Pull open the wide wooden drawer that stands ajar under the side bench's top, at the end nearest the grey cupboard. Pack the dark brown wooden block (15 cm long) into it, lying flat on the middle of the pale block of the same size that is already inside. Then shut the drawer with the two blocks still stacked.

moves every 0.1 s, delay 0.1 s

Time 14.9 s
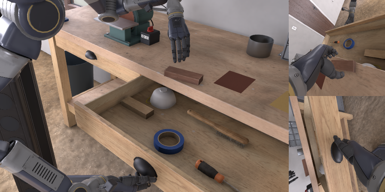C533 R492664403538489592565574482000t564596580i523580605m504584611r487579606l468568591e399597361 L528616499511599497508502600070t515496624i521411626m504411625r488410622l472409609e460585554

L506509496501528498500e528487495
L505509496501526498500e526489494
L504508496501523498500
L502504497501514498500
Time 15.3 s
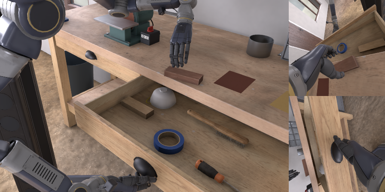C533 R492664403538489592565574482000t564596580i523580605m504584611r487579606l468568591e399597361 L531620497512599493549500587070t515496624i521411626m504411625r488410622l472409609e472580551

hold
hold
L498510501500501500500
L498520501500503500500
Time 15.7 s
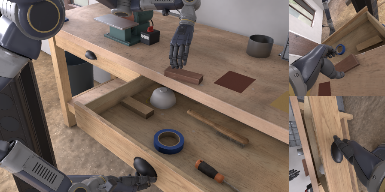C533 R492664403538489592565574482000t564596580i523581605m504584611r487579606l468568591e399597361 L531622497512599493551500586070t515496624i521411626m504411625r488410622l472409609e473581550

L498522500
Ri500498500 L498520500500501500500t500495500i500503500m500504500r500504500l500504500
L498519500m500505500r500505500
L499516499i500504500
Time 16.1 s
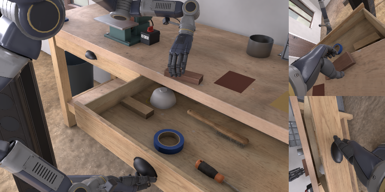C533 R492664403538489592565574482000t564596580i523581605m504584611r487579606l468568591e399597361 L531632497512599492553500585064t515492624i521413626m504414625r488413622l473413609e472584548

L499509499t500496500i500501500m500501500e500500500
Lt501490500i500504500m500502500
Lt501500500i500501500m500501500
Lt500501500i500502500m500504500r500504500l500506500
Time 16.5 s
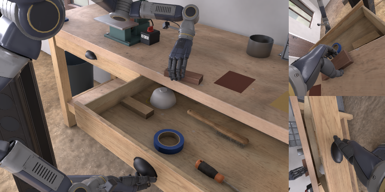C533 R492664403538489592565574482000t564596580i523581605m504584611r487579606l468568591e399597361 L531634497512599493553500585055t515486624i521416626m504416625r488415622l472413609e471584548

Ri501497499 Li500504500m500505500r500505500l500507500
Lm500505500r500505500l500506500
Li500504500m500505500r500505500l500506500
Li500505500m500505500r500505500l500506500
